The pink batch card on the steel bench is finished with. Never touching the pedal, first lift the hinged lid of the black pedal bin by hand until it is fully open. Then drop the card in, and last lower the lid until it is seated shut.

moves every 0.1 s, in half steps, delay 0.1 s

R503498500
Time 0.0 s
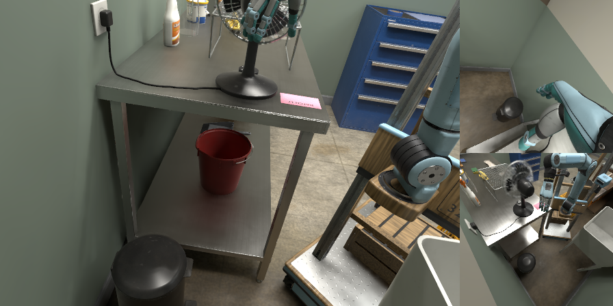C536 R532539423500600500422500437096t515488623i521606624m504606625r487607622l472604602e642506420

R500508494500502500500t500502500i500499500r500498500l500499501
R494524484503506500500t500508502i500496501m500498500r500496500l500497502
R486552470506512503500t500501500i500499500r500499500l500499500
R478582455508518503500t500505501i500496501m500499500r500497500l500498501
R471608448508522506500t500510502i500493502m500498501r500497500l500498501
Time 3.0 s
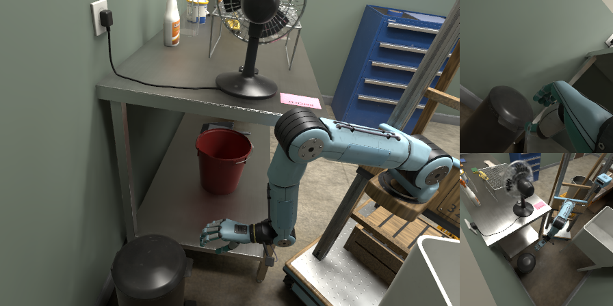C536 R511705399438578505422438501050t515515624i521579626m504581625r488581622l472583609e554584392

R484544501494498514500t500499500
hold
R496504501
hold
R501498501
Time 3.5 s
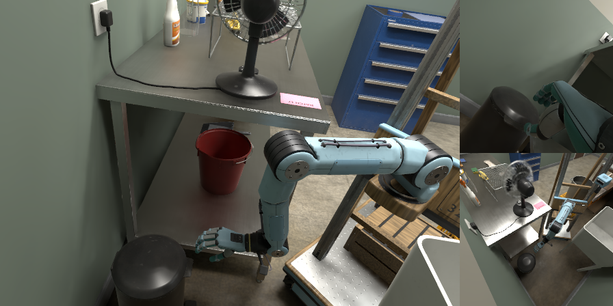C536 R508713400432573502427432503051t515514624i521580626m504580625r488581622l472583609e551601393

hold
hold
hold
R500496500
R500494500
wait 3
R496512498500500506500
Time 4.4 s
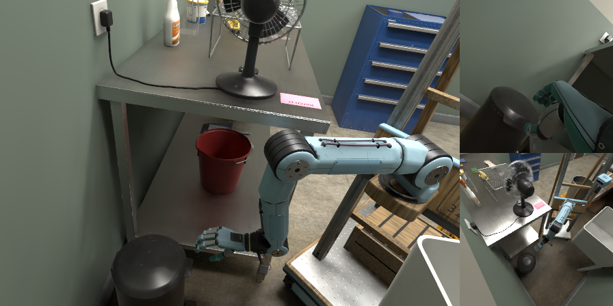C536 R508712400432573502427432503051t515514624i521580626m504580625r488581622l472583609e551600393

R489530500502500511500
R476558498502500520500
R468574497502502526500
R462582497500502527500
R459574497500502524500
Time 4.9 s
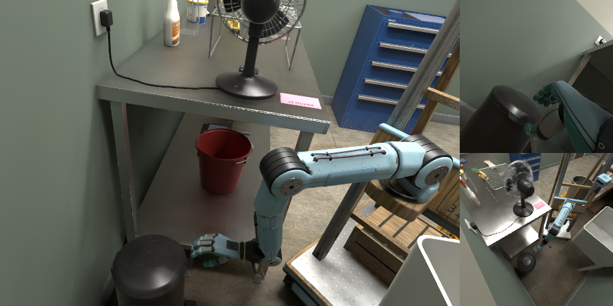C536 R503722399424565503435424502051t515514624i521580626m504580625r488581622l472583609e550613393

R456552500501500518500
R455528501
R460510501
R469498501
R482486501
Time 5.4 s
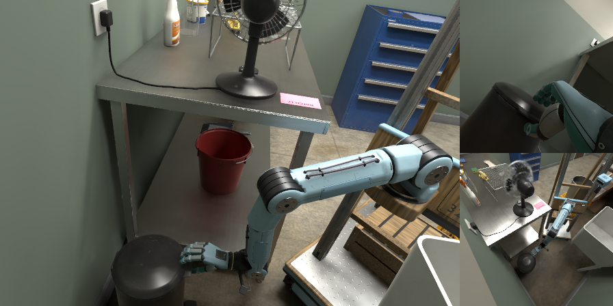C536 R493731399418557503443418502051t515514624i521580626m504580625r488581622l472583609e551630394

R490472501
R497460500500500497500
R497452500499500496500
R494438500499500493500
R487424501499500493500
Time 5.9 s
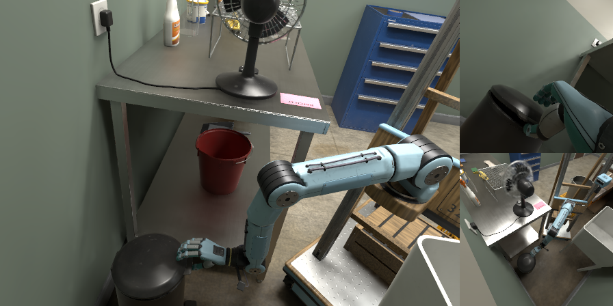C536 R491725399419559503441419502053t515512624i521580626m504580625r488581622l472583609e551624394

R482406501499500490500t500502500
R473394500499500487500
R463386501501500486500
R453384502501500486500t500503500
R443386503501500486500
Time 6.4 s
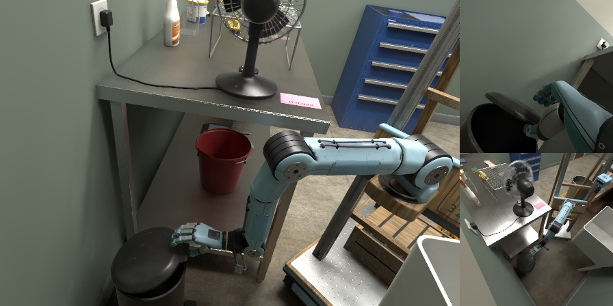C536 R486705399424565503435424503053t515512624i521580626m504580625r488581622l472583609e550601394

R435388503499500484500t499504500
R426392502499500484500
R418398502499500484500
R408406503499500484500e524420527
R402414503501500486500e519440526
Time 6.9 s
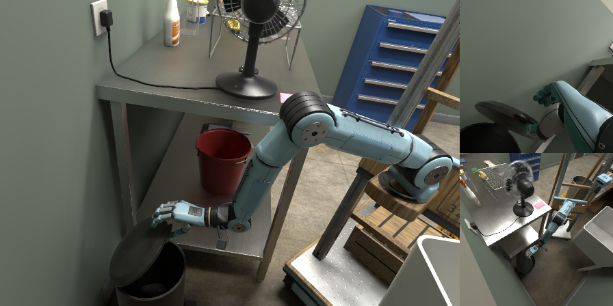C536 R471683400432573502427432503051t515513625i521580626m504580625r488581622l472583609e555576397

R396422505501500486500
R392430504501500486500
R388442505499500487500
R387452504499500487500
R391464505499500487500
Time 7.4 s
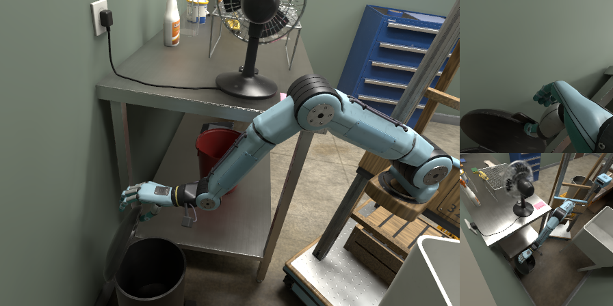C536 R448670401440580502420440503051t515514625i521580626m504580625r488581622l472583609e558568401

R398472504499500487500
R408480503499500490500t500501500
R415486502499500490500
R426492502499500493500
R438494503500500494500t500500499
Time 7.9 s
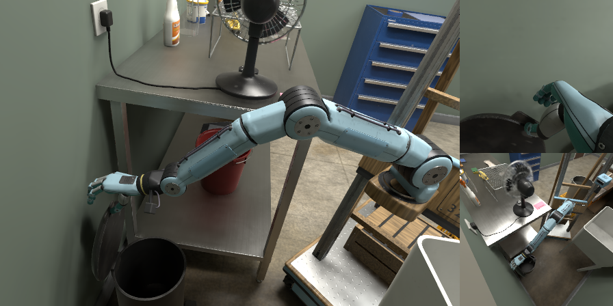C536 R428665402448585502415448503050t515514625i521580626m504580625r488581622l472583609e554576404

R453498502t500499500
R467496500
R489490500500500500500
R507480499
R521462500t501502500
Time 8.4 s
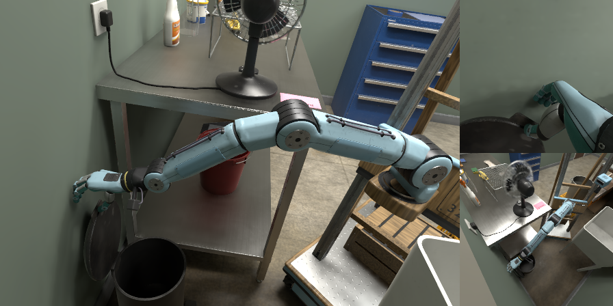C536 R420665402450587502413450503053t514512624i521580626m504580625r488581622l472583609e551584404

R528448498
R531442499
R528446498
R521462500
hold
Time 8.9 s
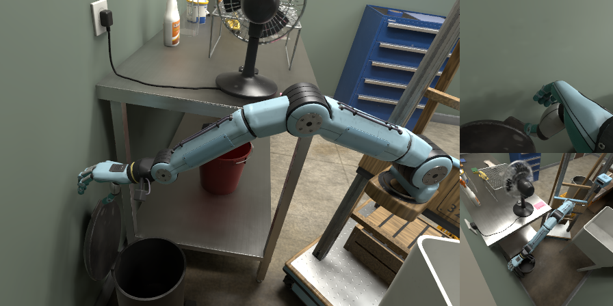C536 R425655402450586502414450503051t515513624i521580626m504580625r488581622l472583609e555574404

hold
hold
hold
R516486499498504504500
R533476497495508510500
R562456497489514518500
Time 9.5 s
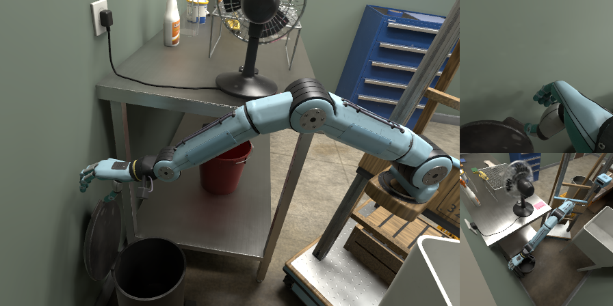C536 R428653402448586502415448505051t515513624i521580626m504580625r488581622l472583609e557569403

R589444500486522523500
R612428503483532526500
R624420505483540526500m500499500
R630414511483546523500e582404447
R628412513484550518500
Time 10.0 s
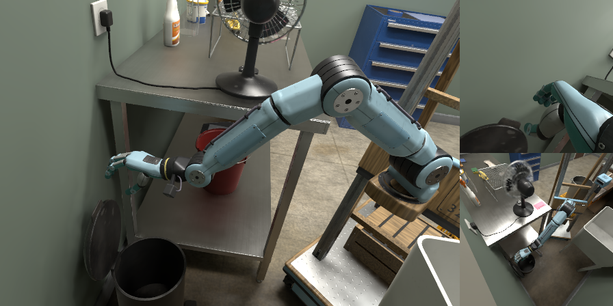C536 R446640402435576504427437527051t515514624i521580626m504580625r488581622l472583609e567554395

R624410517486552508500
R617410518487552501500r500499500l500499500
R612408522487552495500
R611408523488550490500
R614406526486548485500
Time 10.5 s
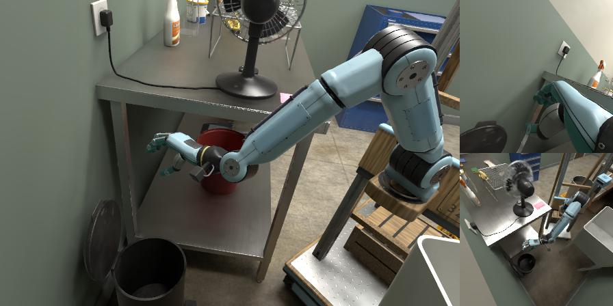C536 R471622406436574520446438557051t515514624i521580626m504579625r488580622l472582609e585536387

R615404530485546481500
R616404532485542478500t500501500i500499500
R616404535487540477500
R616404535487538474500
R616406538487536474500
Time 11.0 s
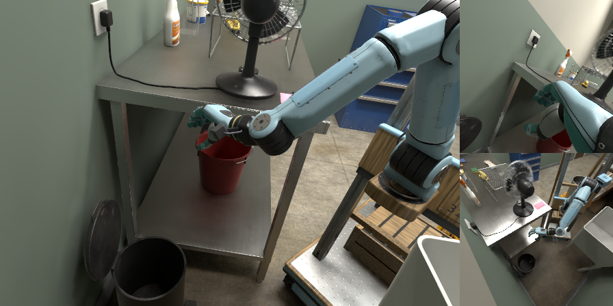C536 R496602414454584530460451577050t515514624i521579626m504579625r488580622l472582609e607519393

R617408539486534472500m500499500
R618410543486532472500
R618412549486530472500
R619416553486530472500r500499500l500499500
R621422558484530471500t500501500
